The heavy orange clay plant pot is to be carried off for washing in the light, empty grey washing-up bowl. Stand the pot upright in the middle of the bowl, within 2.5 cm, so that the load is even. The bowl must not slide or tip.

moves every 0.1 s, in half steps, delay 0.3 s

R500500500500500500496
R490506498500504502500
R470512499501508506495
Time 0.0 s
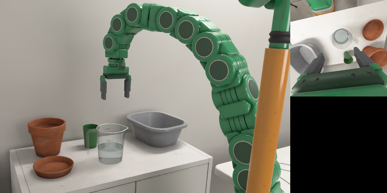C512 R473561533499600501414500450094e525483491

R448518498504514511500
R433524500506520515496
R427524499507526519500
R431524499507528521495
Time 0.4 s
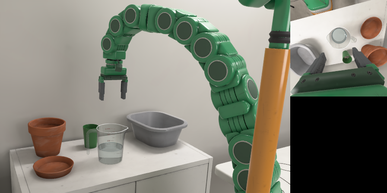C512 R469562533496600501412497453085e524484491

R435520500507528521500
R439518501507528521496
R439518501509528522500
R439520503508526524495
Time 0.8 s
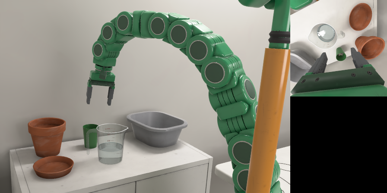C512 R455568533485599507405488470076e518488489

R439524503509526522500
R441526503507528521496
R437530504507528521500
R434534508507526521495
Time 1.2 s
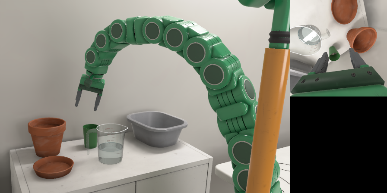C512 R442573534473595516404474488067e514491485

R442538509505518517500
R456536509504510511500
R475524506
R490508502502502502500
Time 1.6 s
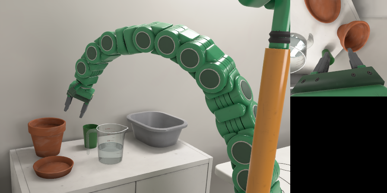C512 R428580535464589527408461506058e506497481

hold
R500498500
hold
R495512503
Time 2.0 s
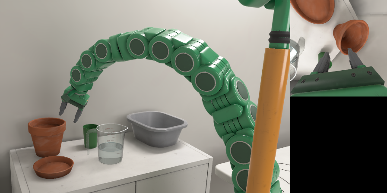C512 R424584536463588529409459508058e501502481

R487530508
R479548515
R473560518
R471566520
R470568522
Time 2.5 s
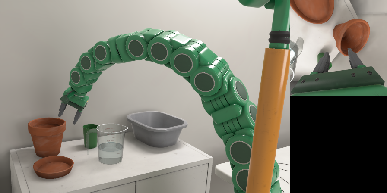C512 R422587537462588529409459508058e499504482

R475554520
R479540515
R489526506
hold
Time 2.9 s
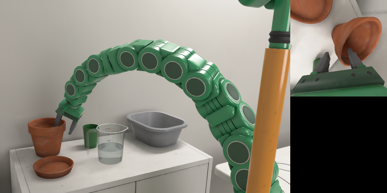C512 R416601541463588529409459508058e492514488

hold
R500498500500500500460
R500500500500500500460
R502500500500500500460
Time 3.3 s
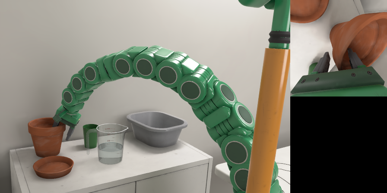C512 R413607543462588529409459508058e489519490

R502500500500500500462
hold
hold
R498496502
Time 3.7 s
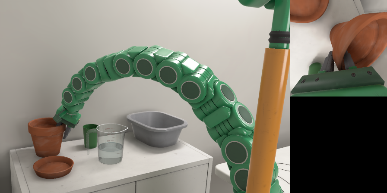C512 R413607543462588529409459508024e489519490

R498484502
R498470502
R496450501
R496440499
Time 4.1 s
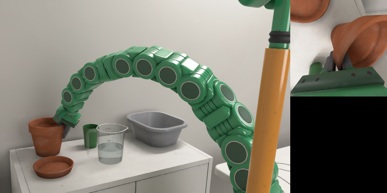C512 R414607543464589529409460508023e489519490

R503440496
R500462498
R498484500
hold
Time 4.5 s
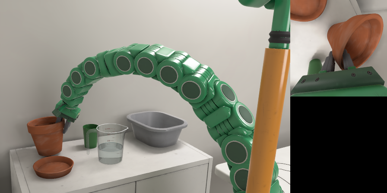C512 R413599544464588529409460508029e490515490

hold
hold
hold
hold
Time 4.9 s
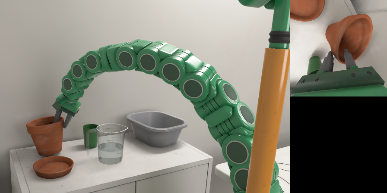C512 R413594543463588529409459508036e492513489

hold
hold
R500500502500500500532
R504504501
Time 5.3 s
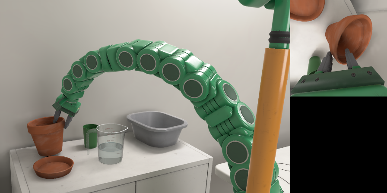C512 R413594543463588529409459508035e492513489

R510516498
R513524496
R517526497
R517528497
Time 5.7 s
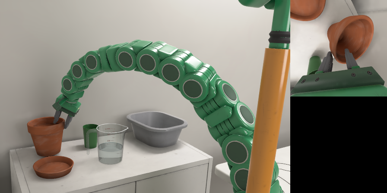C512 R414595543463588529409460508047e492513489

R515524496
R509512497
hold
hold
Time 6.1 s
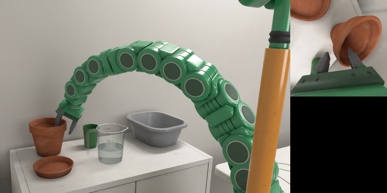C512 R417601543463588529409459508058e493514489

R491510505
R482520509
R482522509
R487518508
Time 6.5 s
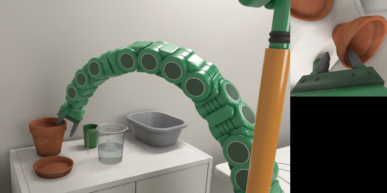C512 R418603543463588529409459508058e493514488

R493510505
hold
hold
R500500498500500500460
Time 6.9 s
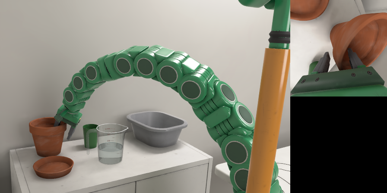C512 R414607545463588529409459508058e490518491

R500500500500500500460
R500500500500500500460
R500500500500500500462
hold
hold
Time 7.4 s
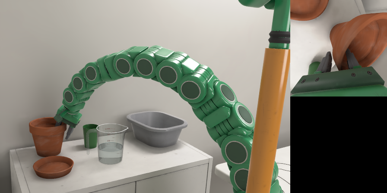C512 R414607545463588529409459508038e490519491

R500492500
R500480500501500504500
R498462502
R496444501
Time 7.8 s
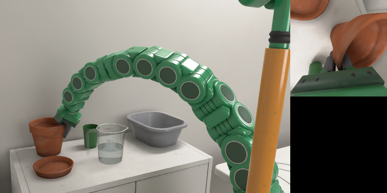C512 R414607545464589529409460508023e489519491

R498432500
R498440498
R498460500
R498482500
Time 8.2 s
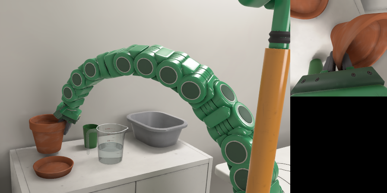C512 R414602545465589529408461508023e490517491

hold
hold
R500492498
R506486501
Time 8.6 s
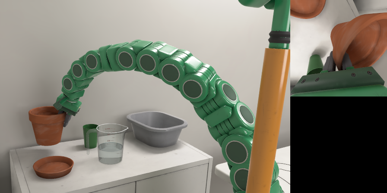C512 R414594545465589529408461508023e492513490

R516476504
R528464513
R540452518
R555442525
R566432531
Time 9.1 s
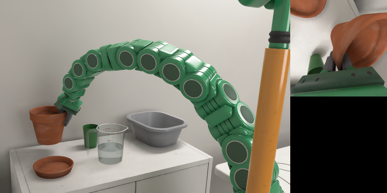C512 R416593545465589529408461508023e493512490

R577430536
R583436539499500504500
R587442540
R591444540499502504500
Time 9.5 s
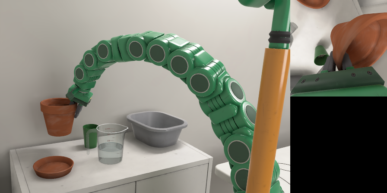C512 R427583550464589529408461507023e502503492

R593452543
R594456545
R596462545
R596468545499500504500
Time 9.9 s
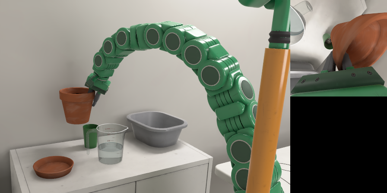C512 R446572558465589529408462508023e517494495

R598478546
R600484546
R600490546
R600492546499500504500
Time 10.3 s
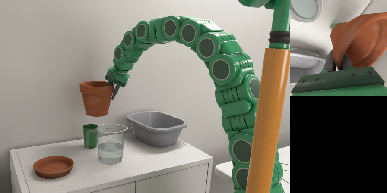C512 R466566568466590528408462508023e533488500

R600496546
R600500546499502504500
R598504544
R600508544
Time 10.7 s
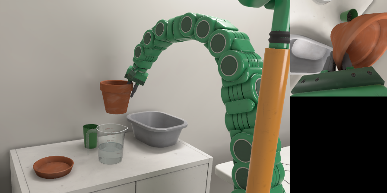C512 R487565577466590528407463508023e548486506

R600510546
R596510543499500504500
R589508540
R578506534
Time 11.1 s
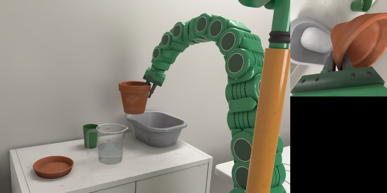C512 R509568587467590528407463508023e563487513

R563504526
R546500519
R528496513
R514494504
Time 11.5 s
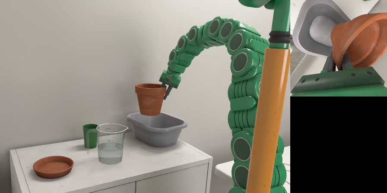C512 R528571596467590528407464508023e576489519

hold
hold
R500492498499500508500
hold
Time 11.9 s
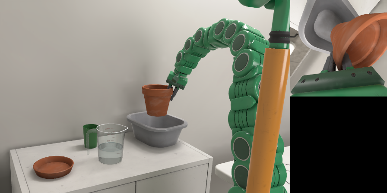C512 R534573599468590528407464508023e581491521

R500492500499500508500
hold
R498500500
R498516500501500506500
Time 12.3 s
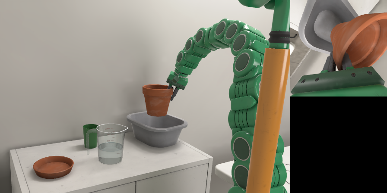C512 R535573599467590527407463508023e582491521

R500536500
R502552500e513532520
R502566500499500508500e512538524
R500574498e514542526
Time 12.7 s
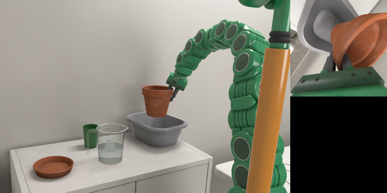C512 R534575599466590528408462509023e582492522

R502572498e514544526
R501568496e512542526
R502554500e512538524
R502538498e513530518
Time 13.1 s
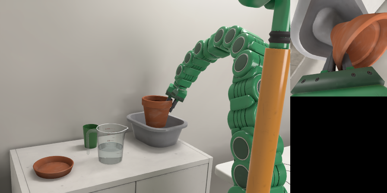C512 R534590600465589528408461509023e583499526

R500522498e512522512
R501512496e511516508
R501504496e512510504
Re512508502
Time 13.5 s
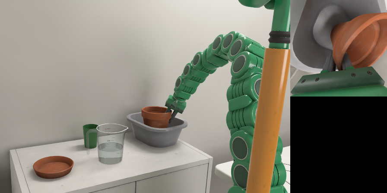C512 R534604600465590528408462509023e583506531

Re512506502
Re512506504
R500494498e512506504
Re510506504
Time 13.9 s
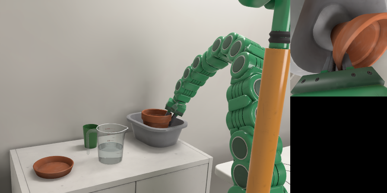C512 R534606599465589528408461509023e583507532

Re510506504
R498500500498500500522e510506504
Re510506504
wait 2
R505492497
